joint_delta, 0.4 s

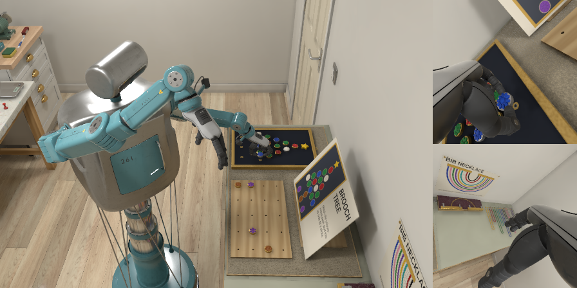R joints 122 -16 -54 38 55 -106 46, 505 56 621, 0 0 -100, 100 0 0, 96, tips 15 -12 123, 21 106 124, 4 106 125. L joints -39 17 49 111 28 -55 20, 158 591 47, 0 0 -100, -64 -77 0, 14, tips 17 -26 107, 18 -66 108, 7 -45 63. Torso joints 457. Base. Camera 1201 -436 1386, -61 45 -65, 61 79 -3

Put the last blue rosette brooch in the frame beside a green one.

L515491481468483530492486t500496498i501506498m500500501
